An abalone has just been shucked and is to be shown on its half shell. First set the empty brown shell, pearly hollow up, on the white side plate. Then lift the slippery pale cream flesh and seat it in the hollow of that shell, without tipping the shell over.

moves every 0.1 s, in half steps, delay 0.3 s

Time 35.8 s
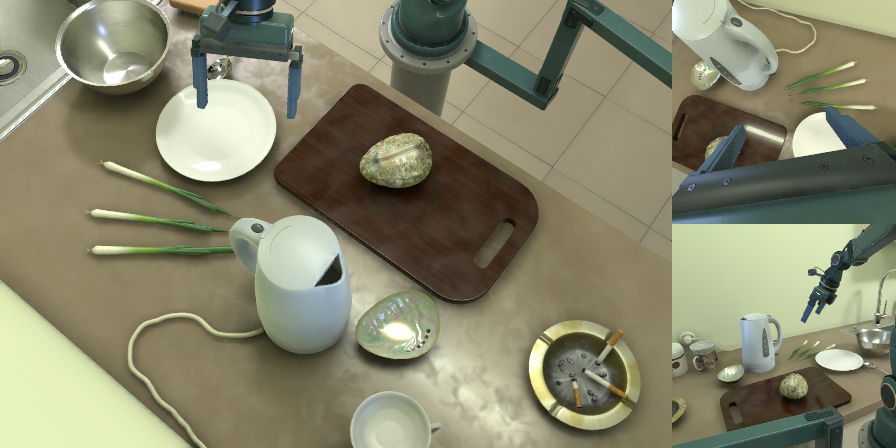C564 R471702388492587452401498513110

hold
R505502497501492506500
R515506493503478516500
R528510486508458527500
R541516481511440541500
R550520475515424550500
R558520473518416555500
R559522471523410556500
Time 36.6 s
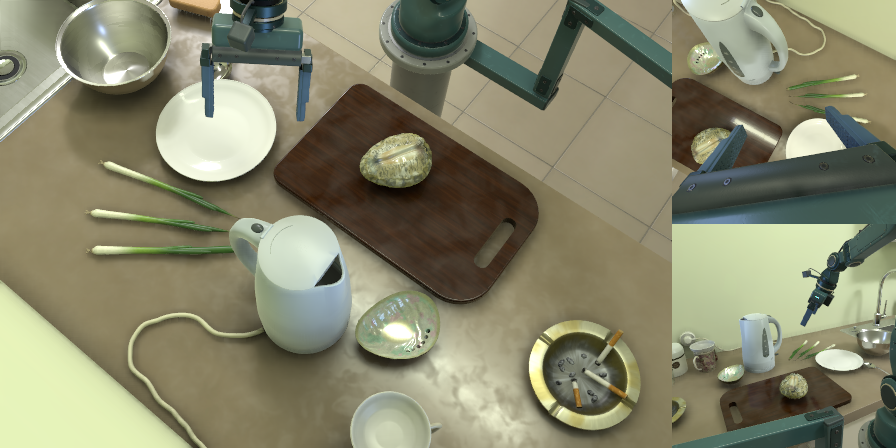C564 R475703386490588453401485492110

R561524470525406558500
R561524468527404556500
R563524470528404555500
R563524470530404555500
R563524470532404554500
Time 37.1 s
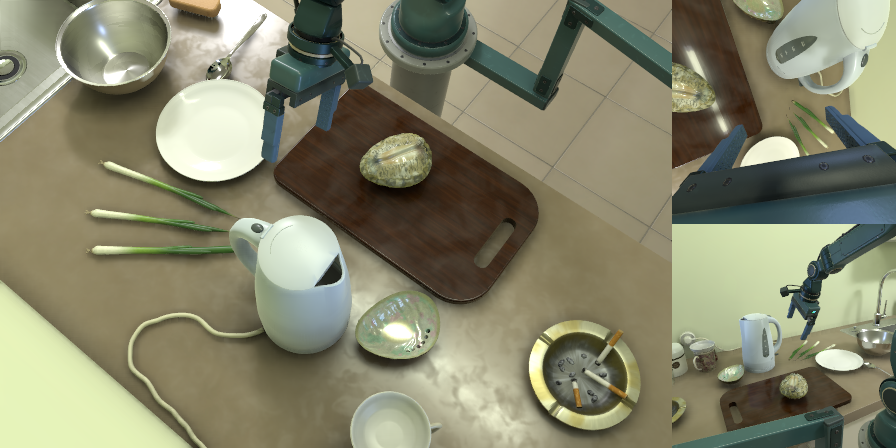C564 R489709379481589458451455426110

R563524468534404552500
R561524468536404552500
R563524468538404551500
R563522470542404550500
R561522468543406548500
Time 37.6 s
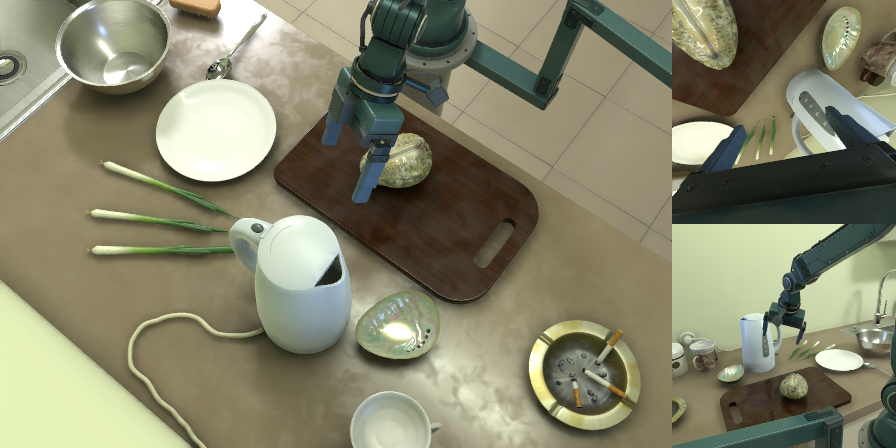C564 R505715371472589463542477412110

R556524465545406547500
R549522463545408545500
R544522460549408545500
R533518456548412541500
R526518451547416539500
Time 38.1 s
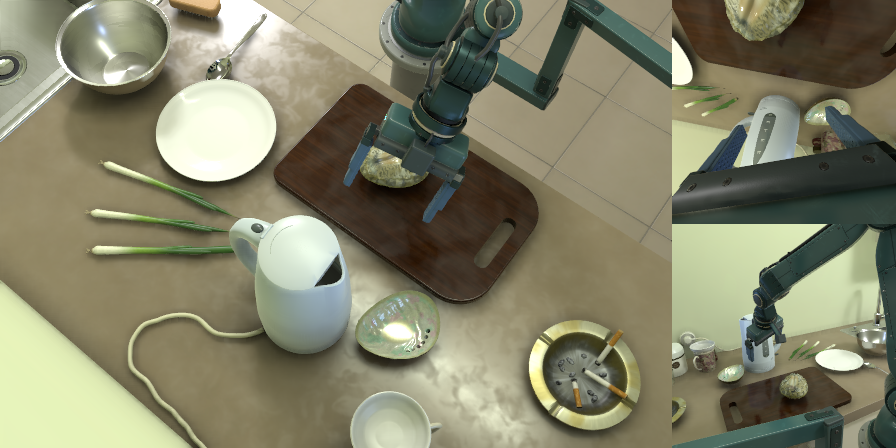C564 R520721363462587469592531475110

R518516451547420537500
R511516448547422537500
R506516445548424534500
R502514444548428532500
R498514443548430531500
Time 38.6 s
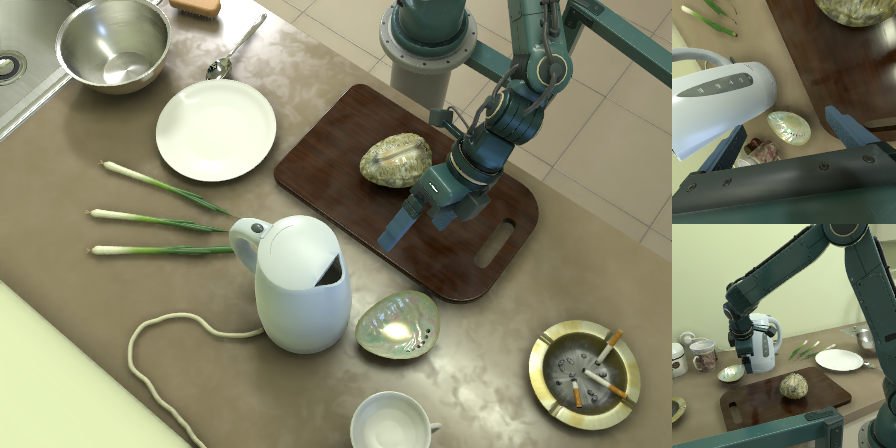C564 R527725351453584473564553556110

R494514444548430531500
R494514446549432528500
R495516450549434528500
R497524458540446522500
R497534470528462516500
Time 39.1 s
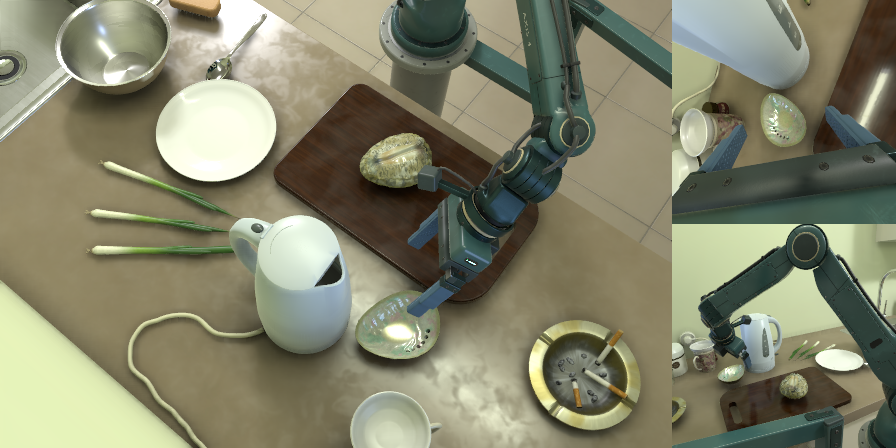C564 R527729337446581477502528596110

R498534482514480509500
R500532492
R501518496
hold
hold
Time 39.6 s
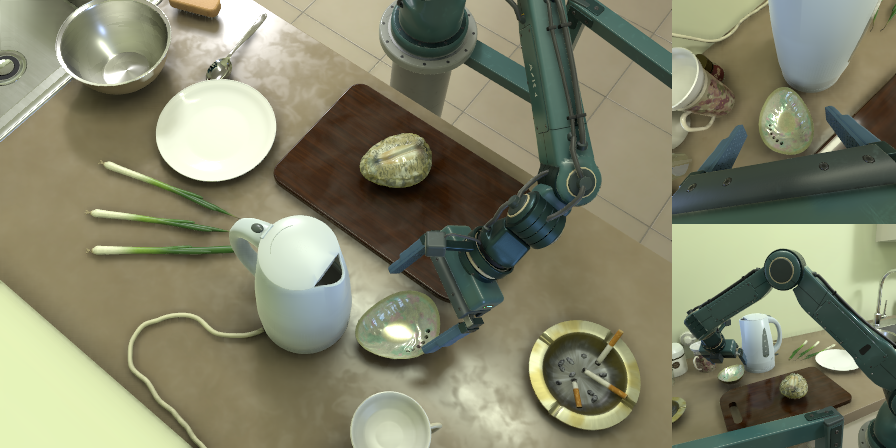C564 R526736329442579479466500594110

R493514495
R488528492500502500500
R484538491
R486536491
R486536493
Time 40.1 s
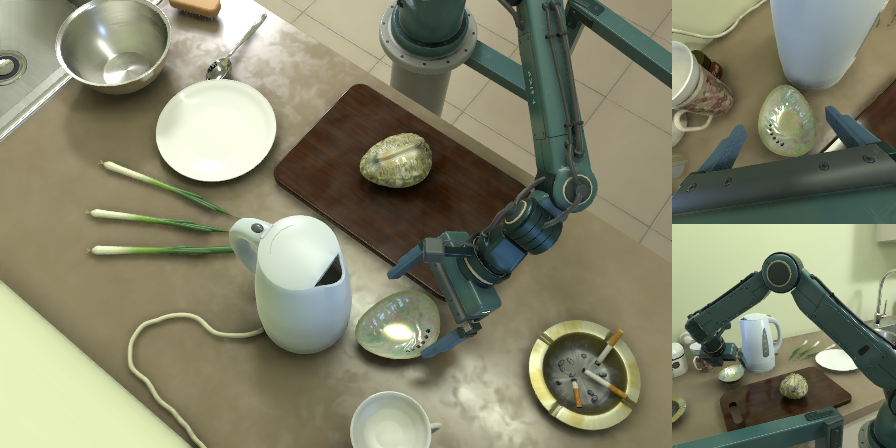C564 R525739328442579479466500594110

R487532495
R489528496
R493520497
R498510498
R498504500
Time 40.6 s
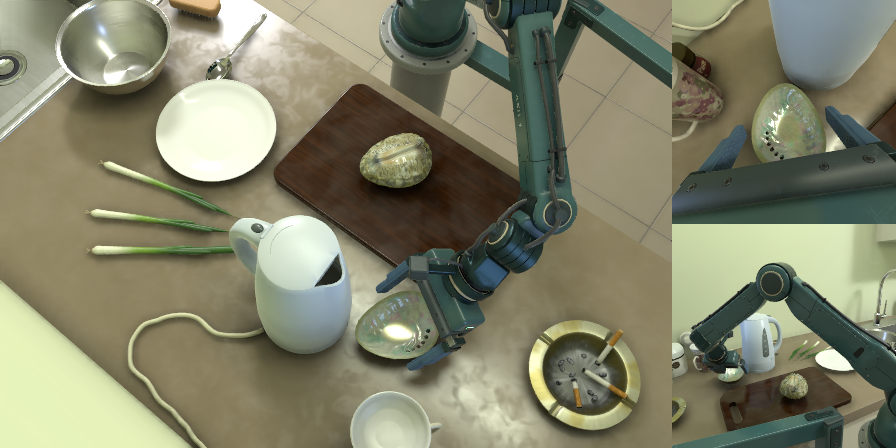C564 R522748326442579480467500594110

hold
R500500500500500500496
hold
R500500500500500500496
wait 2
R500500500500500500496
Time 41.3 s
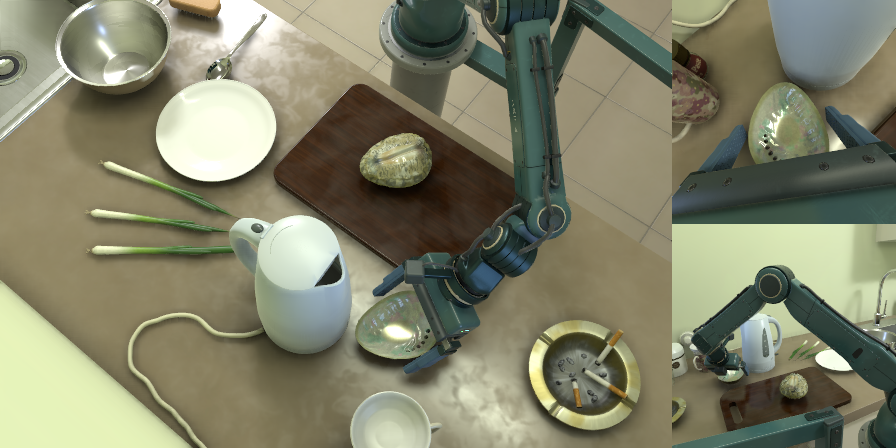C564 R521750326442579479467500594110

hold
R500500500500500500496
hold
R500500500500500500496
hold
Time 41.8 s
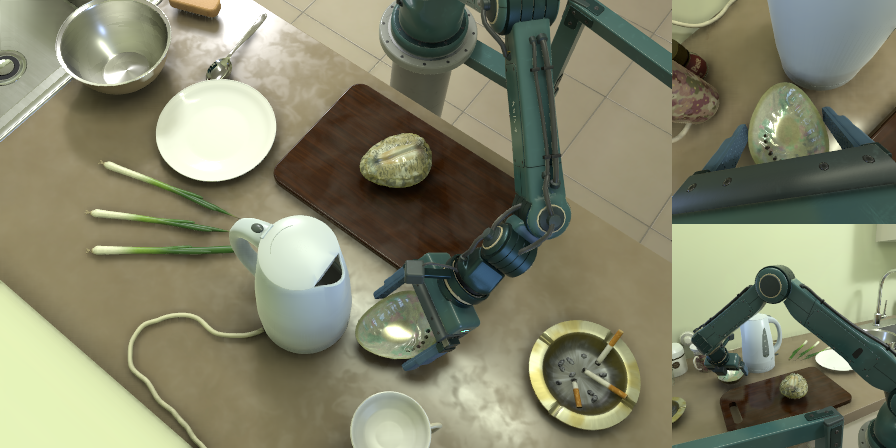C564 R521750326442579479467500594102

R500500500500500500496
hold
R500500500500500500496
R500500500500500500505
hold
R500500500500500500505
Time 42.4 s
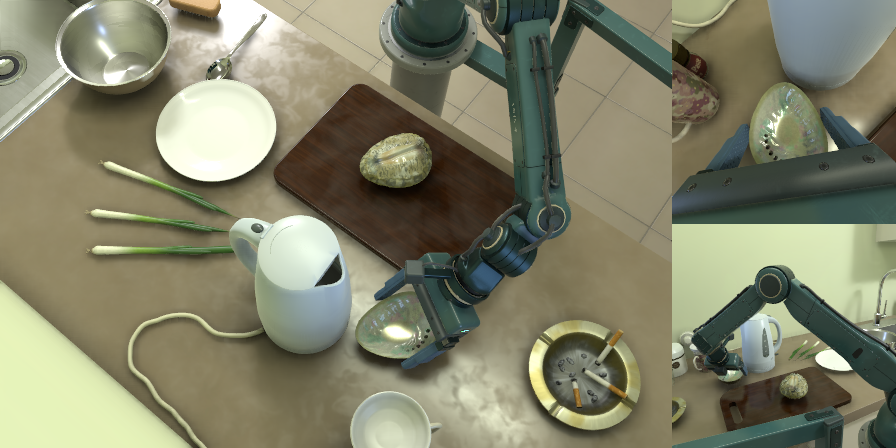C564 R521750326442579479467500594096

R500496500
R500478500
R501456504
R503430516500502500505
R509414533500504500500
R515418560500504500500
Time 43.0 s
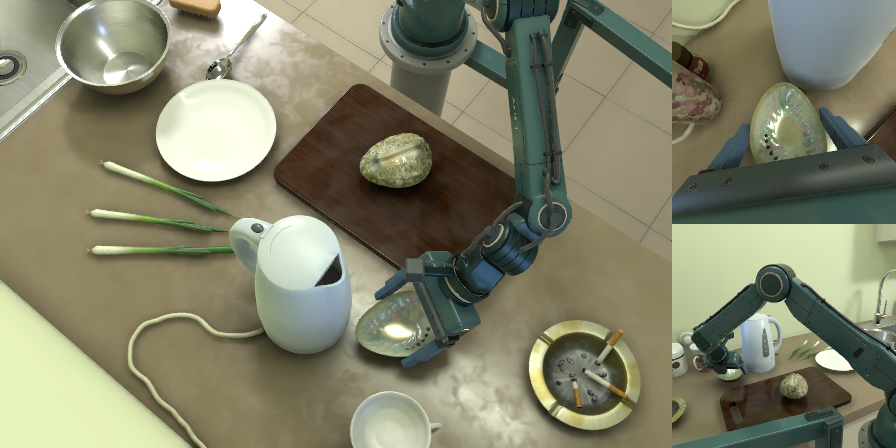C564 R521747326442579479467500594094

R520434584500504500500
R522450600500504502500
R523458606500504502500
R516464611500504500500
R504468614502506500500
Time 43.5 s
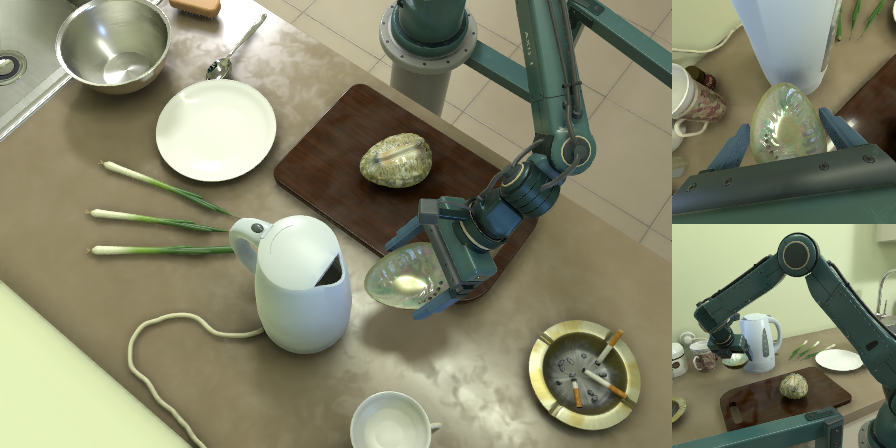C564 R524729340442579480469501595094

R483476610502506500500
R462482607
R437494594500504500500
R418502583500506502500
R405510570
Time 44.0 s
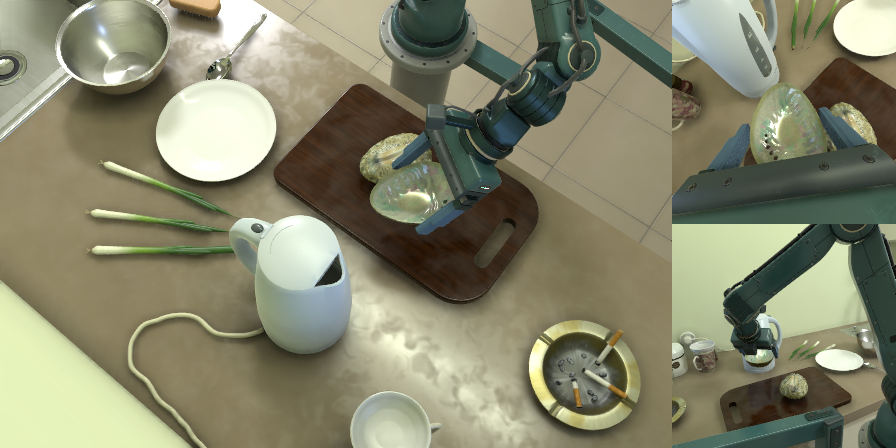C564 R525721367441579483473500596094

R398512559500504500500
R397514553500504500500
R397514551
R397516551500504502500
R395516552
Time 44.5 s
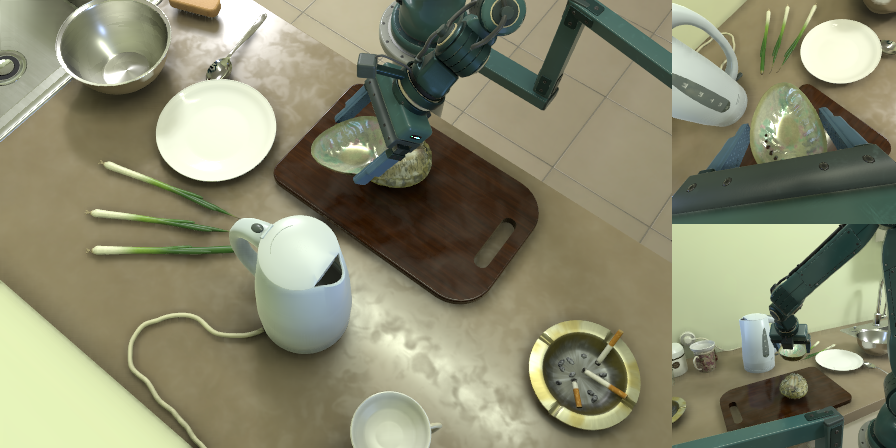C564 R503723386440578485476500597094

R397516551500504502500
R397514551500504500500
R397514551500504500500
R396516549500504502500
R402522546
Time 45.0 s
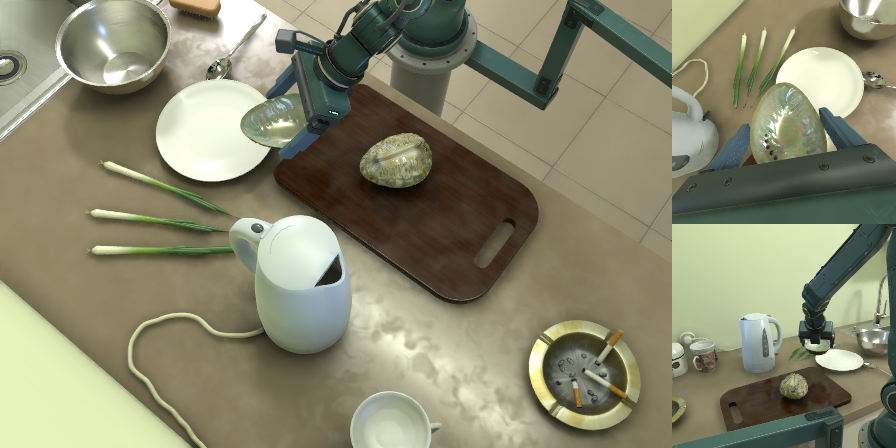C564 R477727399439578487479500598094

R415530541500504502500
R437540530
R463548518
R485544507
R497532503500502500500
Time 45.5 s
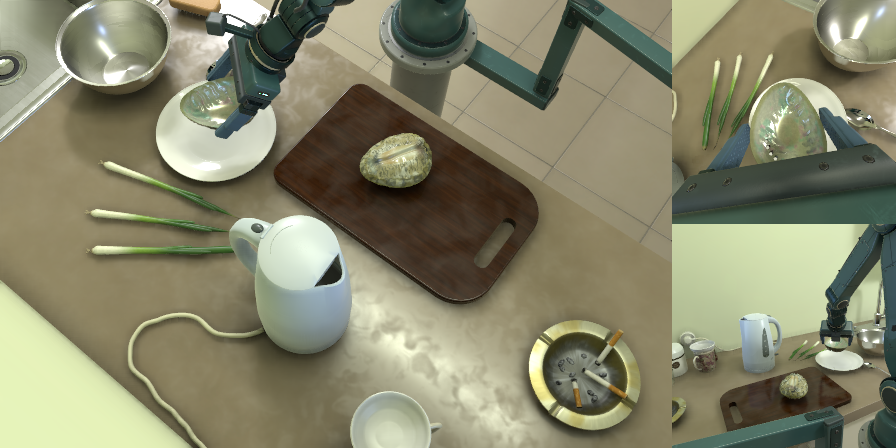C564 R453733411438578489482500598094

R500516500
hold
hold
hold
R500514498
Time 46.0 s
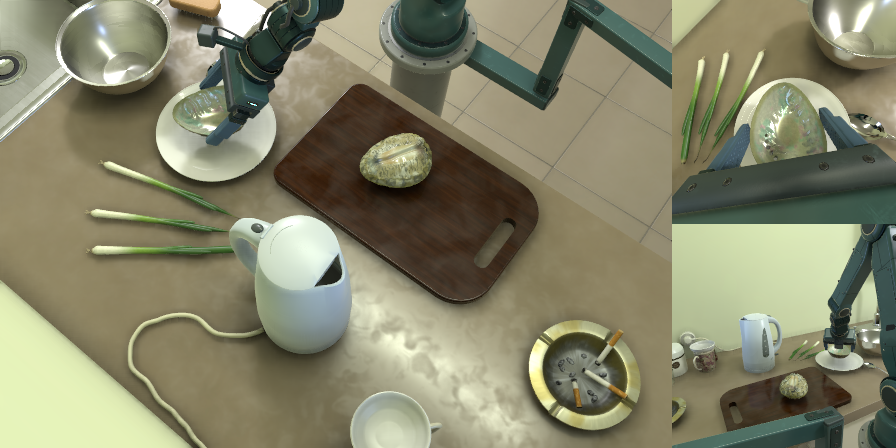C564 R450741413438578489483500599094

R500528498
R502532498
R502524498
R500518498
R500514500
R500508500
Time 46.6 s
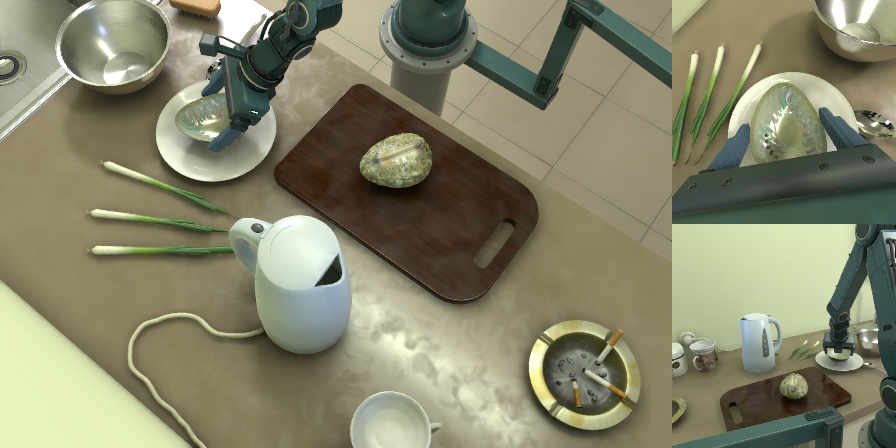C564 R450746413438578489483500599094

hold
hold
R500500500
hold
hold
R500502500
R500502500500500500516
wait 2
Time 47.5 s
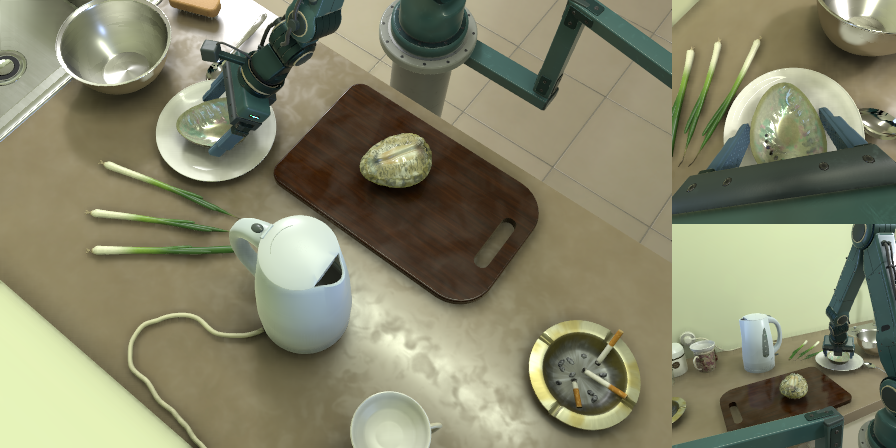C564 R450748412438578489483500599094

hold
hold
hold
hold
hold
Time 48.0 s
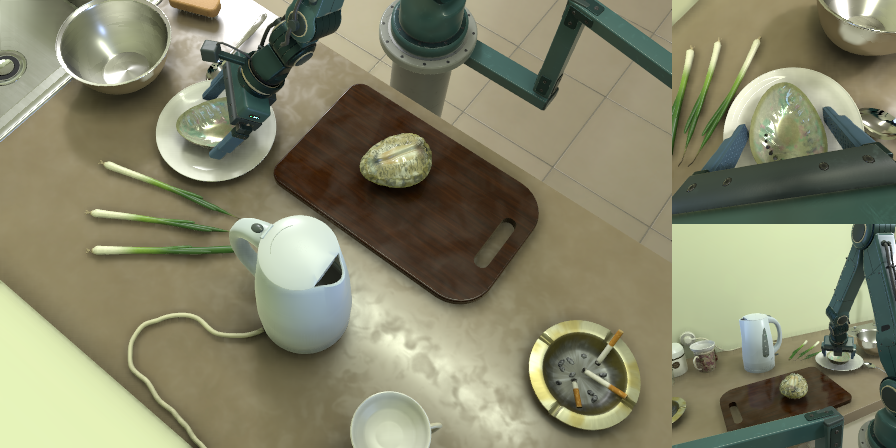C564 R450748412438578489483500599110

R507484503
R515462503
R517436502
R522424499500498498500
R547436490501498496500
R578458481501498496500
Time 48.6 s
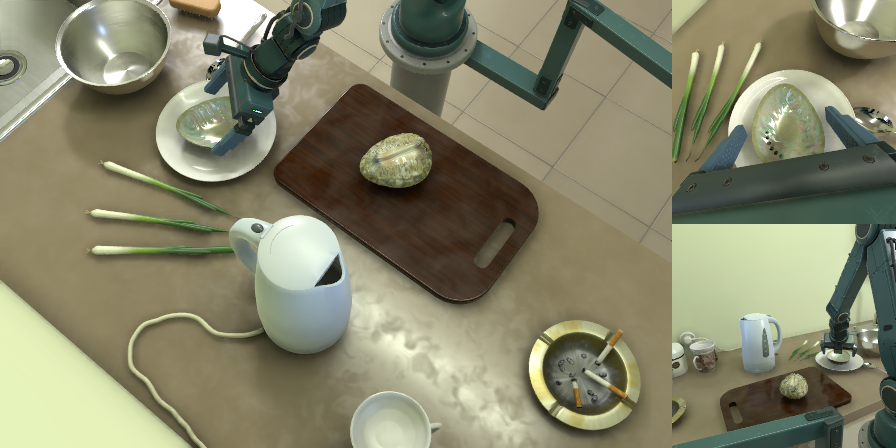C564 R452744413438578490483500599110

R597476475501498496500
R603484475501498496500
R605488475501498496500
R607490475501498496500
R605490473501498494500
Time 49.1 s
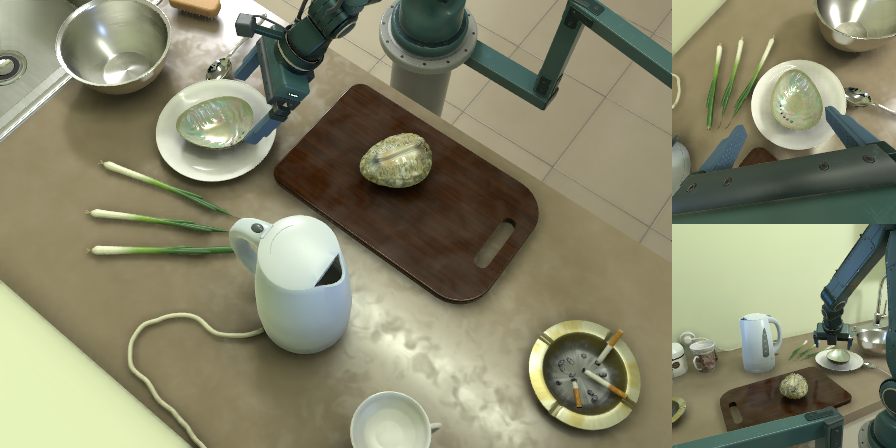C564 R468731409440579489482500598110

R603490473
R607490473501498494500
R605490473
R607490473501498496500
R602490471501498496500
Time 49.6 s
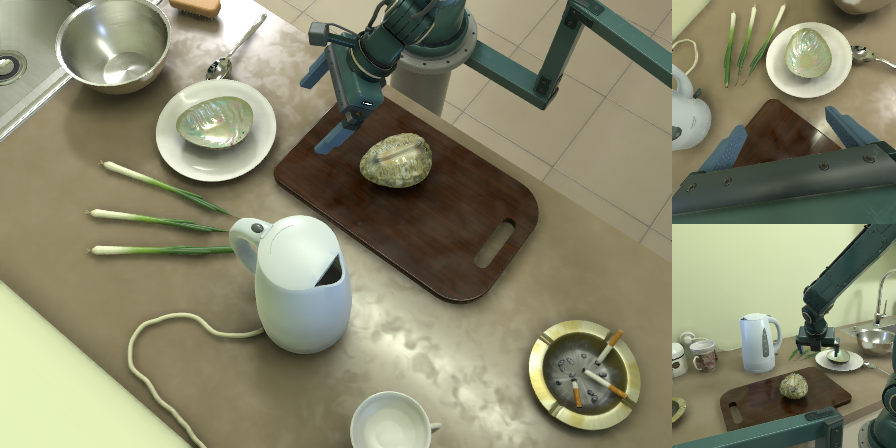C564 R495728402443582488480500598110

R597492475501498494500
R589498476
R566514484501498496500
R546528486501498496500
R523532493
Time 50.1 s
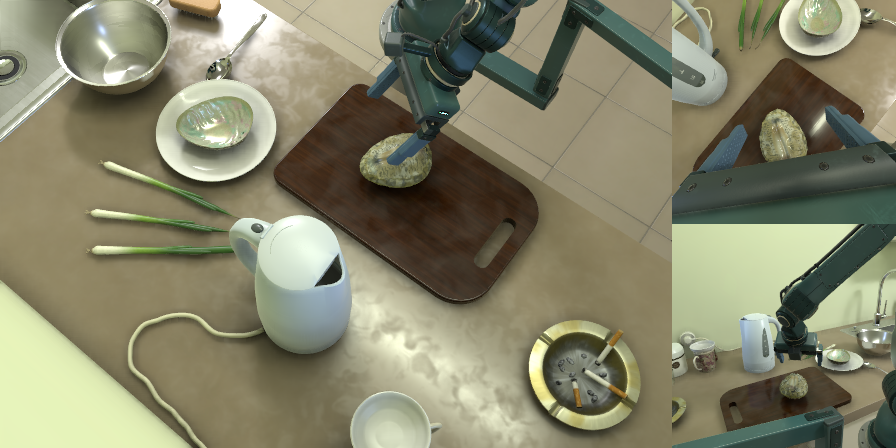C564 R520725396447584488478500598110

R509526496
R502516500
hold
hold
hold
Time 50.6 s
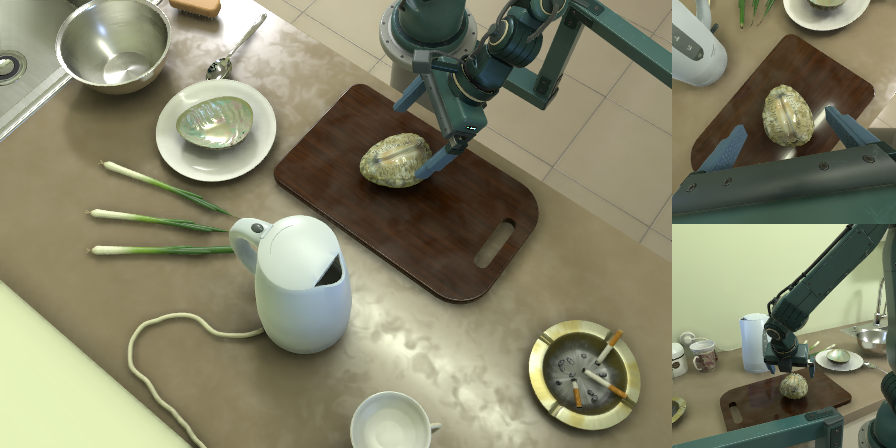C564 R528731394448585488478500597110

R493514497500496498500
R489528496500494500500
R485538497500492500500
R485540497500492500500
R487538497
R489534496
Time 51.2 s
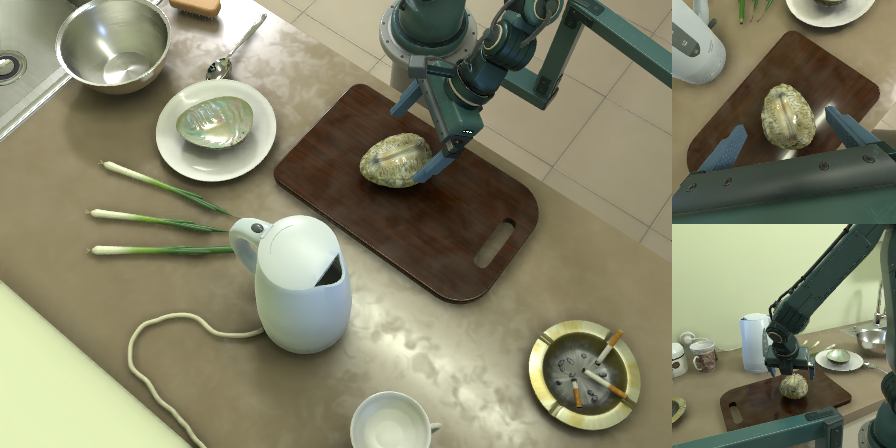C564 R527734393449585487476500597110

R491526496
R493520497
R496512501
hold
hold
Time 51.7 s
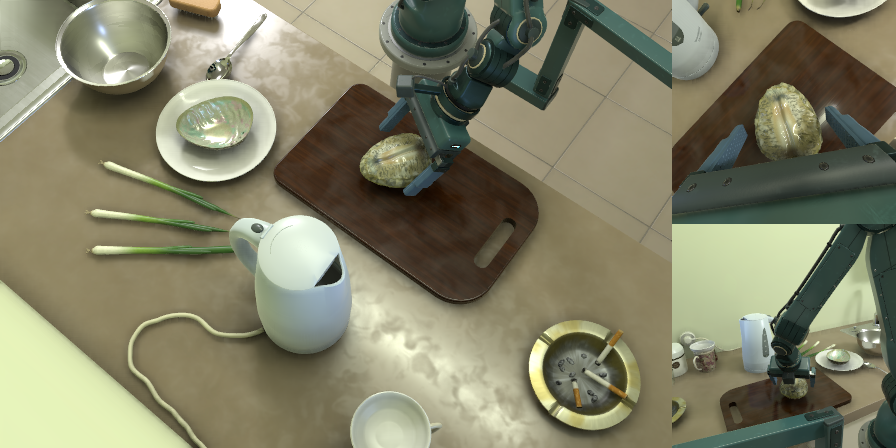C564 R524743393449585485472500596110

R500498500500500500468
hold
hold
hold
hold
hold
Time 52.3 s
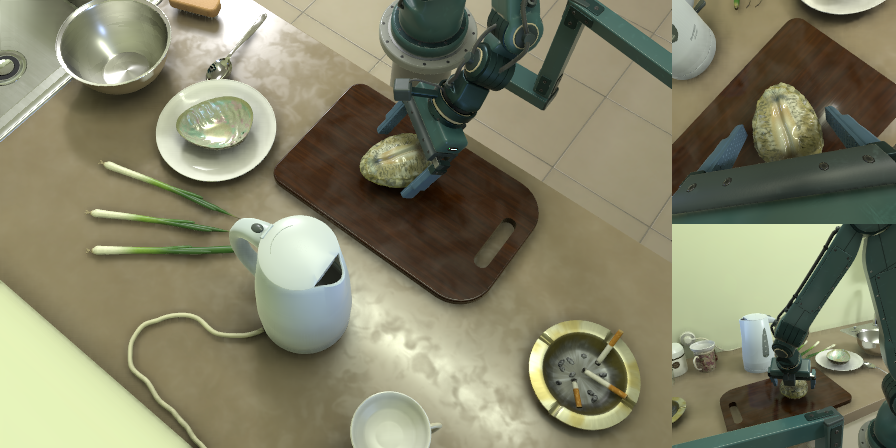C564 R524745393450585485472500596102

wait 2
R500480500500502500500
R496456501
R482432504500504500500
R461422511500506502500
R432434519500508502500
